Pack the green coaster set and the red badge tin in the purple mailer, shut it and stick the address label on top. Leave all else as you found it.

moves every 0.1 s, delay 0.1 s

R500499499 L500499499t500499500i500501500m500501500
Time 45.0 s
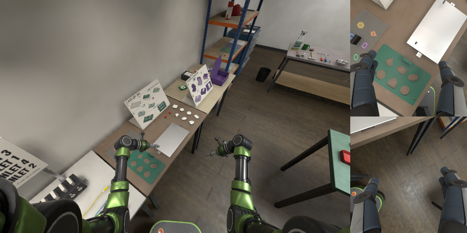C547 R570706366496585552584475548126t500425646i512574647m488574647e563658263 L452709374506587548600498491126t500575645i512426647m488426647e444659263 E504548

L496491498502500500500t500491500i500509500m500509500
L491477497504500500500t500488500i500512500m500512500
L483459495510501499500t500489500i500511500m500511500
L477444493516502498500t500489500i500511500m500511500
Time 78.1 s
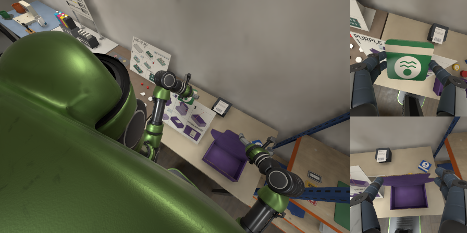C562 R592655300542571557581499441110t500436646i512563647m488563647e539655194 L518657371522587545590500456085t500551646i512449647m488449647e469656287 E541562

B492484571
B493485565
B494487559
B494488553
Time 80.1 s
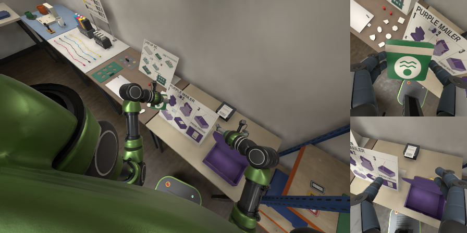C559 R563655329518571568597500475110t500436646i512563647m488563647e553655211 L467657367504587550600500492085t500551646i512449647m488449647e453657269 E520559

E395487
E431491
hold
hold
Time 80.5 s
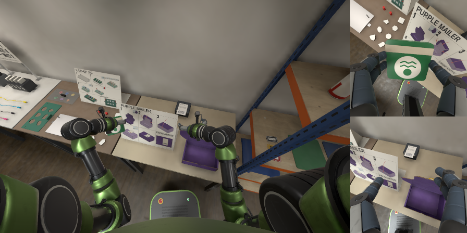C556 R520656345489571570599500517110t500436646i512563647m488563647e559656234 L417658342483587547594500534085t500551646i512449647m488449647e443658246 E496556

hold
hold
hold
hold
R512502508498501500500t500502500i500498500m500498500 L514505497500501500500
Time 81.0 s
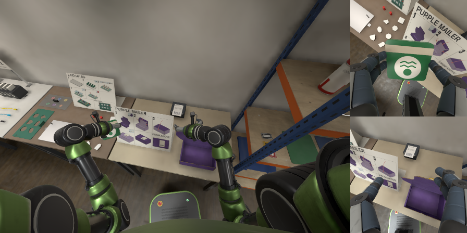C556 R516656346487571569598500519110t500436646i512563647m488563647e559656236 L414658339482587547593500536085t500551646i512449647m488449647e443658244 E494556

R523506518495502500500t500510500i500489500m500489500 L529512496499502500500
R537513531490503501500t500511500i500488500m500488500 L548521494499504500500
R547522538485504501500t500511500i500489500m500489500 L560526493498505500500
R552531540481506502500t500511500i500489500m500489500 L568529492498507499500
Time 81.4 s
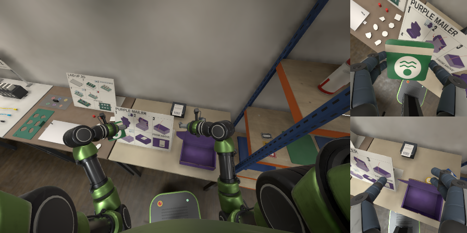C556 R523658352487575565598501518090t500445646i512553647m488553647e556657241 L423662338483587546594500534085t500551646i512449647m488449647e446658240 E494556

R553540538477507502500t500501500i500499500m500499500 L571531492497508499500
R551547532474509502500t500505500i500495500m500495500 L571531492497509498500
R548553526472509502500t500504500i500496500m500496500 L571532491496510499500
R546557519472509502500t500504500 L571532491496511498500
